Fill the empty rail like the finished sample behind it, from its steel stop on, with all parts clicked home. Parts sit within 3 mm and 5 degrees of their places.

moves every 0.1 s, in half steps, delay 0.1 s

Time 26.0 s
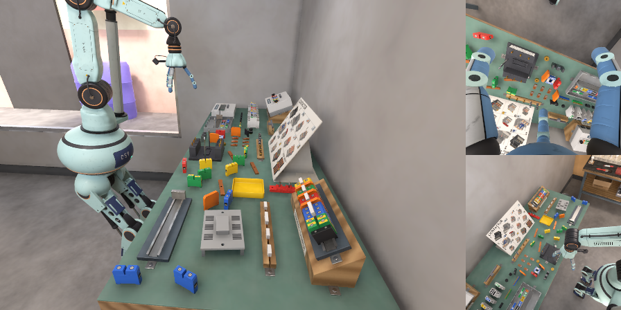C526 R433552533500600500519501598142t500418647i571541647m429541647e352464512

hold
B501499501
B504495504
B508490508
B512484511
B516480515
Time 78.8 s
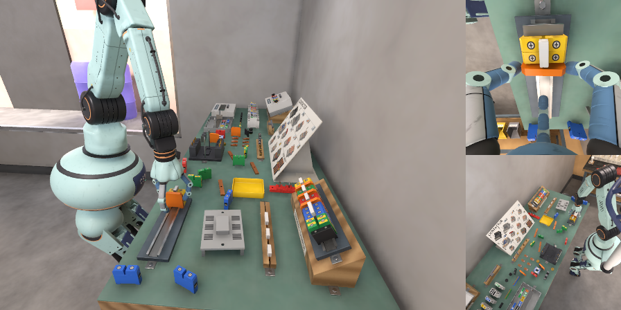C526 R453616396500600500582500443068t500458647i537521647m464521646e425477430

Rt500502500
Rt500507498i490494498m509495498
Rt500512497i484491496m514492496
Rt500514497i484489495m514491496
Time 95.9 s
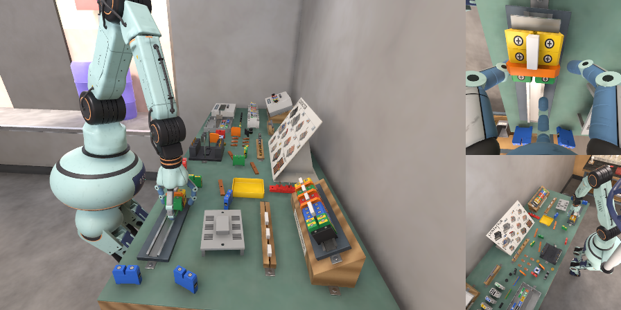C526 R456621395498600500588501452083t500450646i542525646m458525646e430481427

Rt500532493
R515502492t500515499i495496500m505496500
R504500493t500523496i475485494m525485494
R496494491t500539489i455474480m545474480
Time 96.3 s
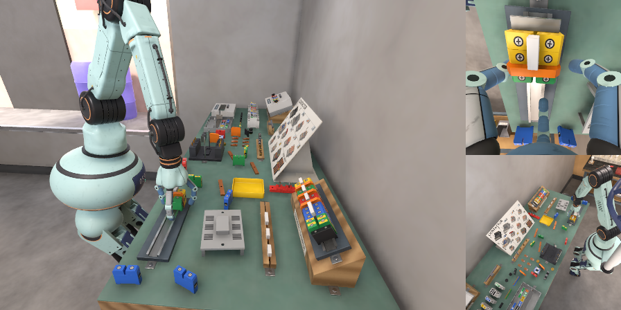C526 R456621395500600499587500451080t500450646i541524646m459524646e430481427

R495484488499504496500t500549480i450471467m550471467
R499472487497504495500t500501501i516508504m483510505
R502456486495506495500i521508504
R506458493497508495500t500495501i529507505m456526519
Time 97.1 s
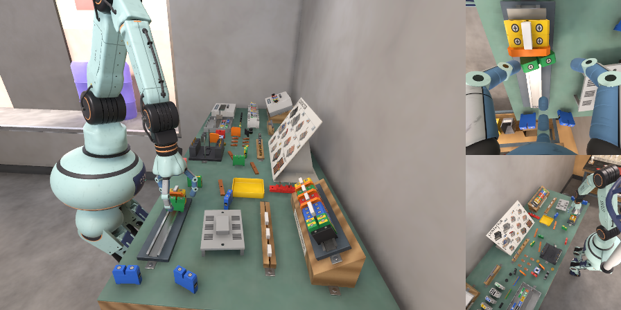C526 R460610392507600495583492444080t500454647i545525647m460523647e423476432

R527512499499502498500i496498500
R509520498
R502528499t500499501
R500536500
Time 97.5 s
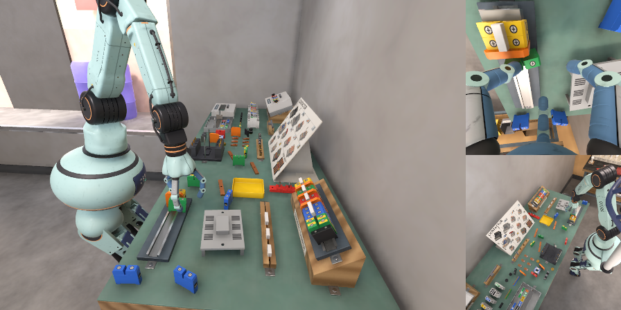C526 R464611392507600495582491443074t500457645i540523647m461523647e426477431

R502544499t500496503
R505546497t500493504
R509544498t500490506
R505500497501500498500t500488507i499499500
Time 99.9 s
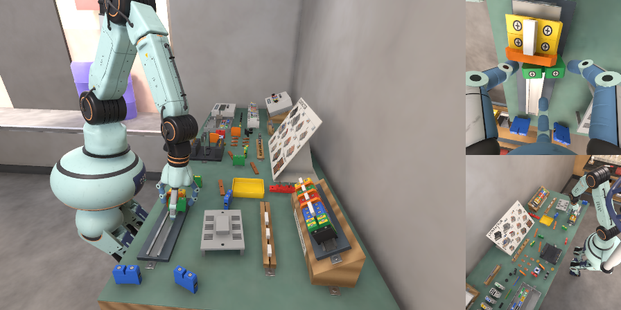C526 R458619392487599497589510456080t500452647i541524647m459524647e432483427

hold
R502494501505498504500t500508500i493496500m507496500
R502488501509498507500t500512500i490494500m510494500
R502490501t500501500i498499500m502499500
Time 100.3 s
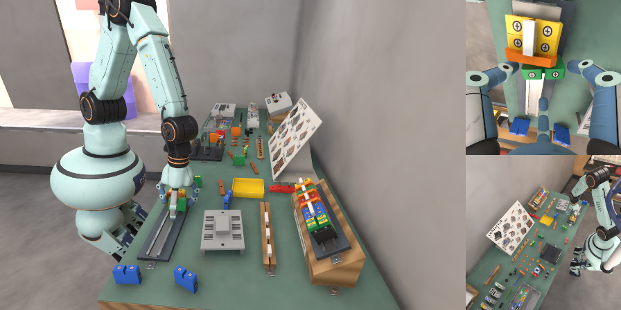C526 R458618392486599499590512457074t500455647i539523647m461523647e433483427

Rt500506499i492495498m508495499
Rt500502499i497498499m502499499
Rt500510499i490494498m509495498
Rt500513497i486491496m513493496
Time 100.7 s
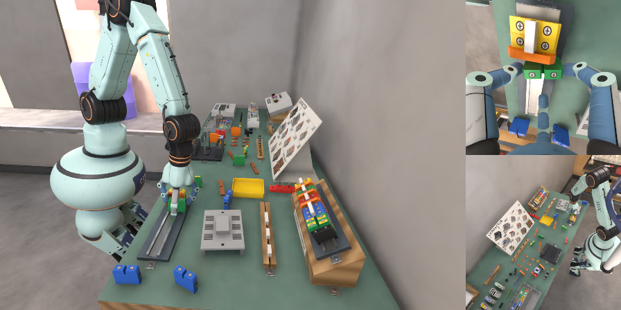C526 R458617392485599500589514458061t500460646i533520646m468519646e432483427

R500500500502500501500t500515497i483489495m515491496
Ri485487495
Rt500515496i486483494m507496498
R498500501t500509498i495485497m498501501
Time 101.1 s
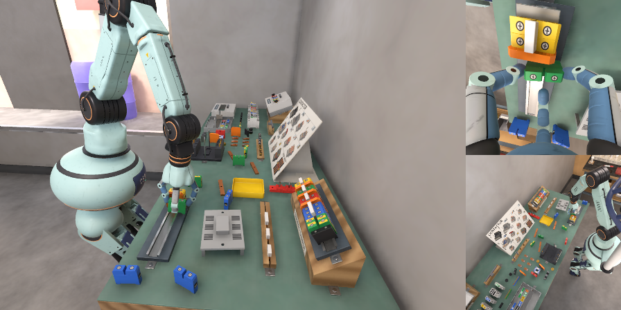C526 R458617392484599501589515458046t500463646i527523646m482510642e433483426

R486500504503504490500t500507499i498487499m493504503
R476498510505510481500t500506499i500488499m491505503
R474492511504512480500t500505499i499490499m492505502
R478492511502508484500t500504499i498492499m494503501
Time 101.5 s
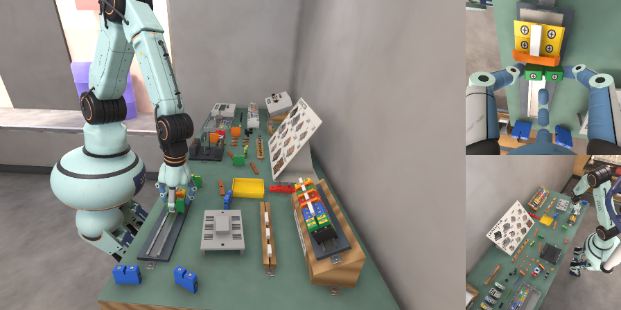C526 R455617394493600504588508454052t500463647i531521647m476514645e428480427

R489500509503504490500i497494499m496502501
R498506508501502496500t500506499i493492498m501500500
R500512506498500499500t500510497i489488496m506496498
R500512506494500500500t500515496i483485494m513493496
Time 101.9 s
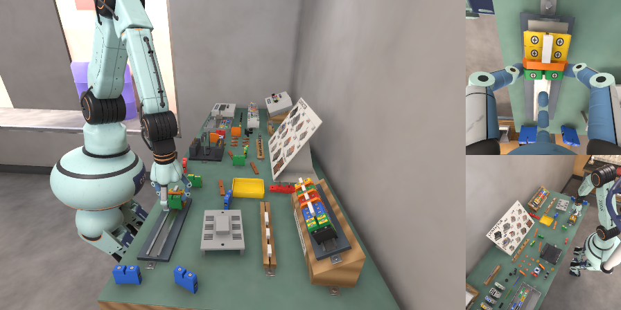C526 R453617396500600504587503451056t500462647i531521647m473516645e426479427

Ri485484494m511494496
R499504502t500511498i491486497m503499500
Rt500504499i500491499m490505503
Rt500503500i501492500m488507504
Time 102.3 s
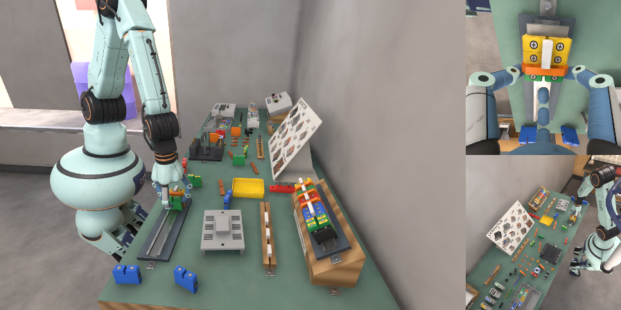C526 R453618396500600502587501451046t500463646i529522646m483510642e426479428

Rt500503500i499496500m493504502
Rt500501500i499498500m504498499
Rt500500499i500501500m508496497
Rt500497500i502501500m505497498
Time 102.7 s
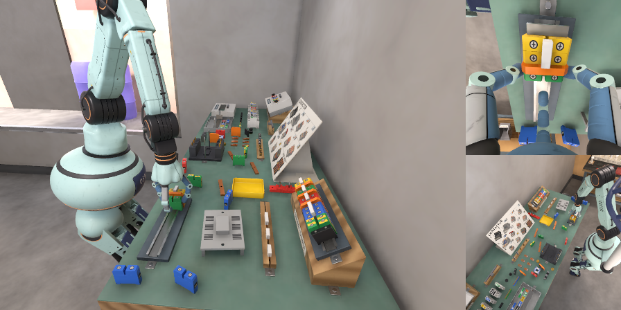C526 R453618396500600502587502451053t500462647i530523646m476514645e427479428

Rt500495500i504502500m500500499
Rt500489500i511502500m485508502
Rt500493500i512502500m484509503
Rt500497500i508499500m485508503
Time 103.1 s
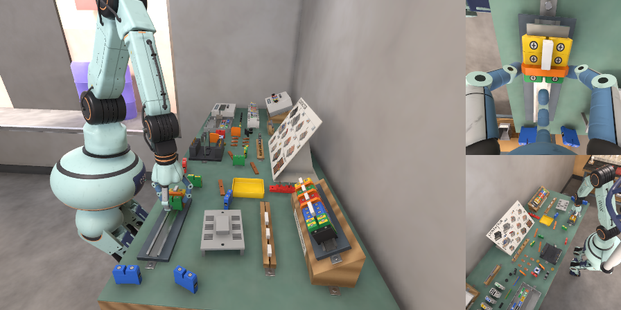C526 R453618396499600502587502451064t500455646i536525646m473516644e427479428

Rt500501500i502498500m492505501
hold
Rm498502500
R500496500i499499500
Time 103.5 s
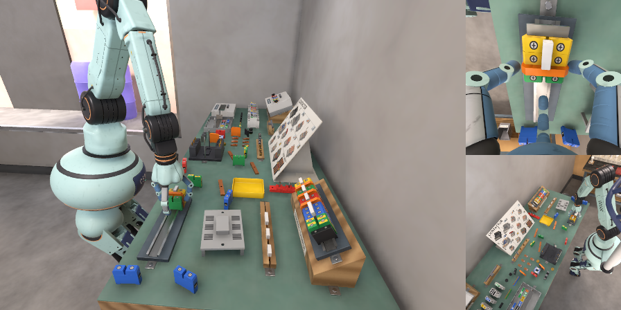C526 R453618396499600502587502451075t500454646i540524646m462522646e427479428

R500492500
R499478498498502499500
R500466494497504497500m499500500
R510466493495506495500
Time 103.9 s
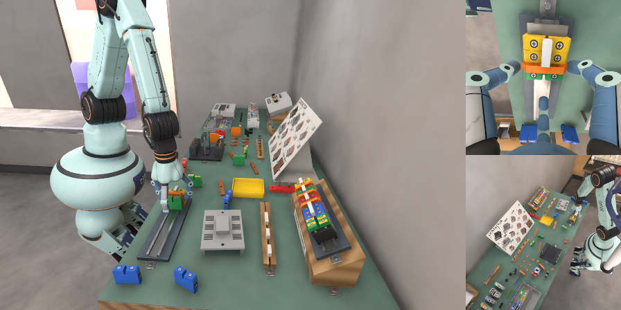C526 R453615396500600501587501450075t500454646i540523646m461523646e424476430

R523474492494508492500
R541486489494506492500
R547498488495504495500
R533508493
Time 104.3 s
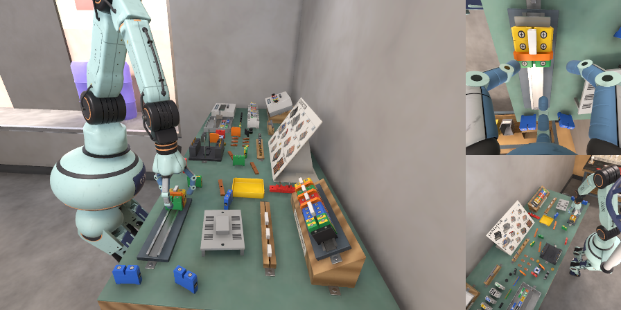C526 R459610393505600497584494446076t500454646i540523646m461523646e423476432

R513516497500502500500
R502522499
R500526500
R502534501499500498500t500500501
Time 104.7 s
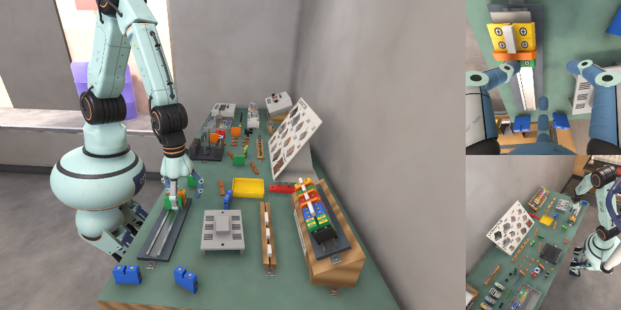C526 R462612393504600497584495445075t500455645i540523646m461523646e426478430

R502538501t500499502
R502538499t500498503
Rt500497504
Rt500495505
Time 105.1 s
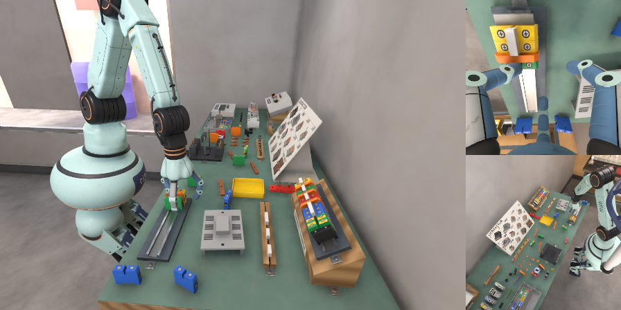C526 R462613393501600498583498444073t500458644i540523646m461523646e427479429

hold
R507530498t500487505i505503500m495503500
R507512498t500483504i506503500m493504500
R504492499t500482504
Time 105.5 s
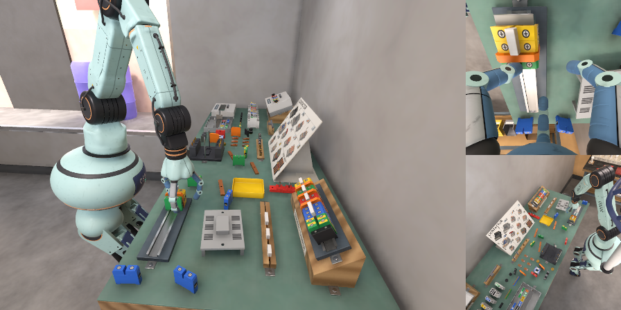C526 R462613393501600498583499444077t500456646i541524646m459524646e427478430

R499482502t500483502
R500474506t500488500
R505464518t500492499
R514456533
